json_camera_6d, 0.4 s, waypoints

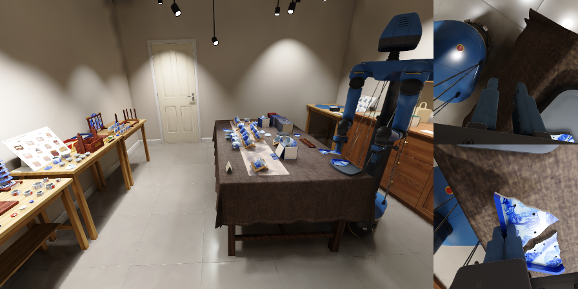R 1024 48 1597, 2 93 38, -99 -2 12, 5. L 1160 119 1383, 2 93 37, -92 17 -36, 22. Base. Camera 1504, -3 -93 -37
{"right": {"position": [1.024, 0.048, 1.597], "rotation": [-0.125, 0.375, -0.918, -0.992, -0.025, 0.125], "gripper": 0.005}, "left": {"position": [1.160, 0.119, 1.383], "rotation": [0.397, 0.333, -0.856, -0.918, 0.168, -0.360], "gripper": 0.022}, "base": [0.000, 0.000, 0.000]}

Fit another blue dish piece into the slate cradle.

{"right": {"position": [1.024, 0.047, 1.599], "rotation": [-0.125, 0.371, -0.920, -0.992, -0.024, 0.125], "gripper": 0.000}, "left": {"position": [1.159, 0.117, 1.385], "rotation": [0.396, 0.328, -0.857, -0.918, 0.167, -0.361], "gripper": 0.022}, "base": [0.010, 0.033, 0.044]}
